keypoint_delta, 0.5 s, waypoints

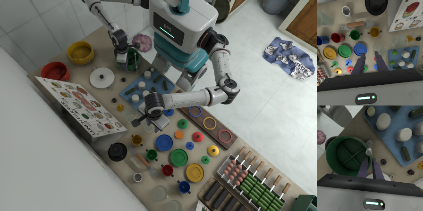R -163 997 699, 0 100 1, -6 1 -100, 17. L 8 867 280, 0 100 0, -73 1 69, 36. Base. Camera 1045, 3 91 41, 100 -4 0

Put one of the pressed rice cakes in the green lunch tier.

R505458495501500536496500461 L500500500 B500500500
